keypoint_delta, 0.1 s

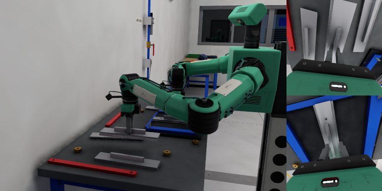R 193 428 1460, 0 100 0, 26 0 97, 34. L -54 409 1101, -1 100 0, 24 0 97, 12. Base. Camera 1356, 0 23 97, 100 -1 0

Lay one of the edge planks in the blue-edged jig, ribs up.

R502485542500501495503501504 L536489534498499489503499512 B500500500
